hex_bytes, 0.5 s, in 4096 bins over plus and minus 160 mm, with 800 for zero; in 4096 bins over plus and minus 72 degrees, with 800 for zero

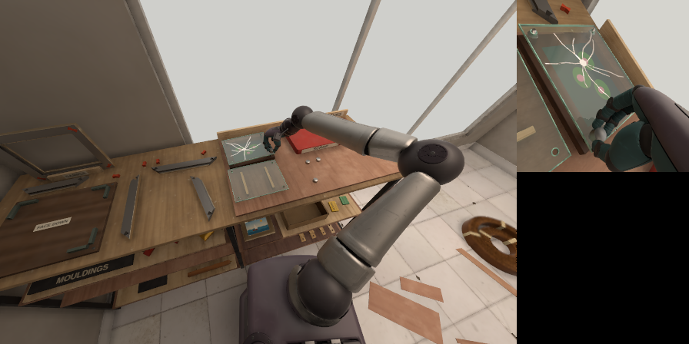R 62 544 587, 2 100 0, -74 2 67, 10, tips 13 35 123, 24 61 125, 6 60 124, -10 43 56, -22 42 51. Base. Camera 613, 0 77 64, 100 0 0

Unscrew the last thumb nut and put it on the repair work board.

7FD8067FB7FC801224FFF80F7FC8057FA80680F800800800800800800800800800800800801
